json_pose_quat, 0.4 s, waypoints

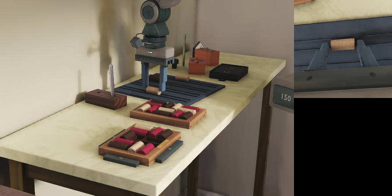R 414 -370 855, 0 0 -100, 35 -94 0, 51. Base. Camera 1238 738 1248, -56 -77 -30, -81 58 2
{"arm": {"position": [0.414, -0.370, 0.855], "rotation": [0.001, -0.985, -0.175, -0.001], "gripper": 0.051}, "base": [0.000, 0.000, 0.000]}

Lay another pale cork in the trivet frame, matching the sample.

{"arm": {"position": [0.414, -0.370, 0.858], "gripper": 0.038}}
